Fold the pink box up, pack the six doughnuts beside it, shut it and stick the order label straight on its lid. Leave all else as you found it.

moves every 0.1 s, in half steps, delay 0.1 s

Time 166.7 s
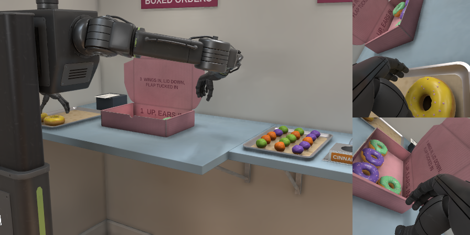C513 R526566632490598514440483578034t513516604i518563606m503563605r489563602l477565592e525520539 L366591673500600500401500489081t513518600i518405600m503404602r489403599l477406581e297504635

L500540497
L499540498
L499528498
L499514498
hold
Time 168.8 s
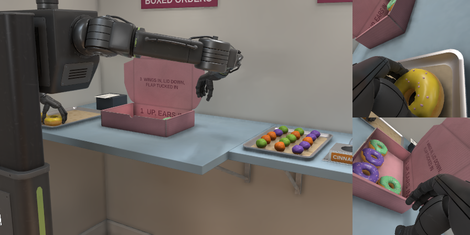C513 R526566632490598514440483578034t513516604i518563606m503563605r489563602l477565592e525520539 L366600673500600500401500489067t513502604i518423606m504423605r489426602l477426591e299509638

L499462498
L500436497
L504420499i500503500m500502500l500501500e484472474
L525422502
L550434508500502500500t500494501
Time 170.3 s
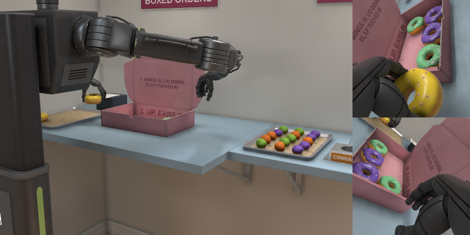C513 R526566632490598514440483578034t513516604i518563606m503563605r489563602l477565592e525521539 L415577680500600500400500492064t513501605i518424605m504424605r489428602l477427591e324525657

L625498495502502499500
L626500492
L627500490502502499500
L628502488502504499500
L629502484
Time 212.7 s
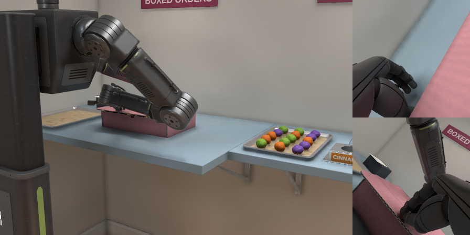C513 R442579637505580560506440580000t511537602i519542606m503542605r490542602l477544592e501563548 L489599698505600503415506448030t513482604i517439606m503439605r489439603l477438592e405530652

L496498495
hold
hold
R499506498
R499512498498500501500
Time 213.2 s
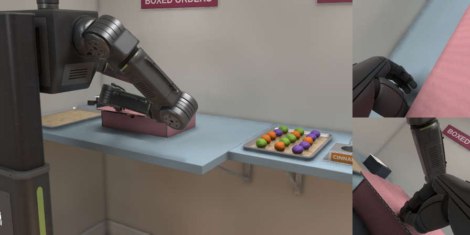C513 R442579637505580560506440580000t511537602i519542606m503542605r490542602l477544592e501563548 L489599698505600503415506448030t513482604i517439606m503439605r489439603l477438592e405530652

R499518498
R499518498
R499520498497502500500
R499522498
R500526500497502500500
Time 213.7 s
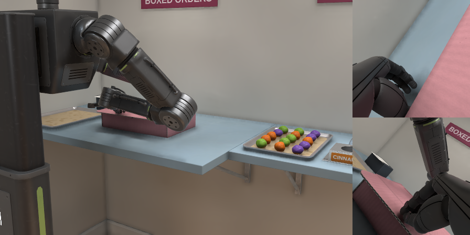C513 R442582637504580559506441580000t512537602i519542606m503542605r490542602l477544592e500564547 L489599698505600503415506448030t513482604i517439606m503439605r489439603l477438592e405530652

R500526500497502500500i500499500
R501526502
R501528504497502500500t500503499i499497499r500498500l500497500
R502532506t501505499i499496499m500497499r499500500l500499500e498504504
R504534507t501507498i498495498r500501500
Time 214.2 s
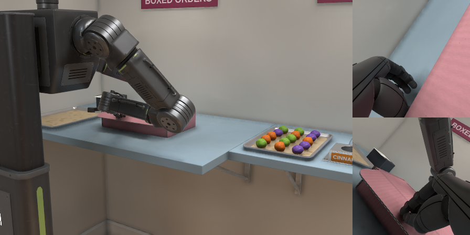C513 R442587637505581558507442581000t511537602i519542605m503543605r490541602l477544592e499565547 L489599697505600503415506448030t513482604i517439606m503439605r489439603l477438592e405530652

R505532509t502507498m501496499r500501500l500501500
R506528511t502508497i498494497m501495498
Rt503509496i499493497
R503512503t503510496i498492497m500495498
R496500495t503511496i498492497
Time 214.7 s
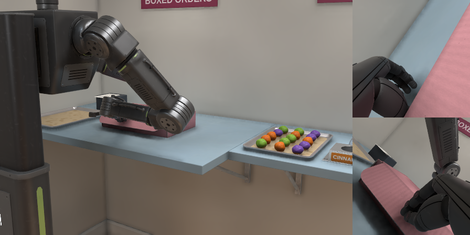C513 R443591638506581558507442581000t511539602i518541605m504542605r490541601l477544592e498565547 L489599697505600503415506448030t513482604i517439606m503439605r489439603l477438592e404531652

R490488485t502503499i499496498m500497499
R483482470t502498501i501498500m500499500
R474482456t502498500i501499500
R470490452e490510482
R467500454e487510485
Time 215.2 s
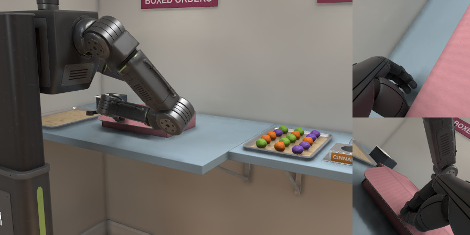C513 R440589633505582557508443581000t511537603i519542605m503543606r490542602l477544592e497567544 L489599698505600503415506448030t513482604i517439606m503439605r489439603l477438592e404531653

R471522465t501500500e486512486
R477538475i500499500e483514486
R486536486e488510489
hold
hold
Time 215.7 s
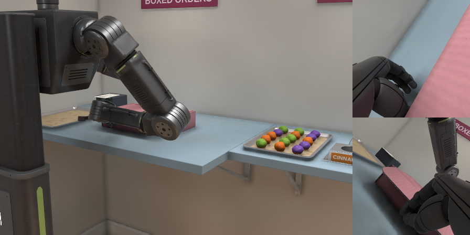C513 R435594627505582557508442581000t511537603i519541605m503542606r490542602l477544592e495569541 L489599698505600503415506448030t513482604i517439606m503439605r489439603l477438592e404530653

Rm500498499
R499500498
R500502500
R505510509500502500500
R511518519m501499499
R516518528
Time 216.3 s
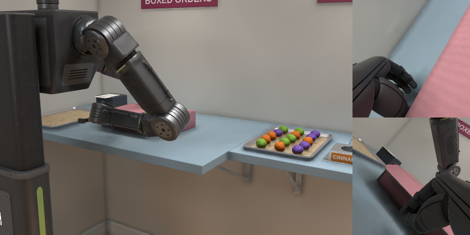C513 R436596628505582557508443581000t511537603i519541605m503542605r490542602l477544592e494569542 L489599698505600503415506448030t513482604i517439606m503439605r489439603l477438592e404530652

R518516532
R518516532
R518516532
R517500530500502500500 Lt500502500
R516482526e509488524
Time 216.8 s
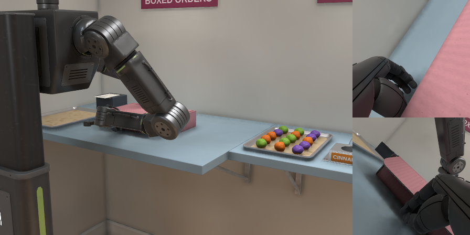C513 R439599635506582557509443581000t511537603i519541605m504542605r491537600l477542592e495569544 L489599698504600503415505448027t511478604i517439606m503439605r489439603l477438592e405530652

R512466521500502500500 Lt502505500
R511460519 Lt502506501
R511458519 Lt503507501
R511458519t500500499
R514460523500500500500 Lt503506500
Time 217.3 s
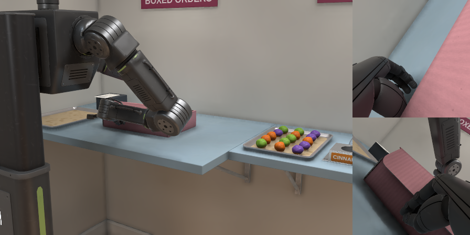C513 R442592639507582557510442581000t511536603i519541605m504542605r490537600l477543592e497567548 L489599698504600502415505448029t512481605i517439606m503439605r489439603l477438592e405530652

R515462524502500499500 Lt503506500
R517466527503502500500l500501500
R517468530504502499500e511484522
R520476533507502499500e508486522
R520484533509502498500e505490519 Lt502504499
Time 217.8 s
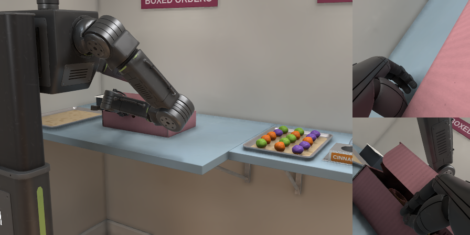C513 R445585644507581559511441580000t511536602i519541605m504542605r490538600l477543592e498565551 L489599698504600502415505448031t513483605i517439606m503439605r489439603l477438592e405530652

R521490535512504498500e502496514
R521492537516504497500e496498511 Lt501503499
R521494537519504497500e494502508
R519496536519504497500e491504508 Lt500503500
R512498524514502498500
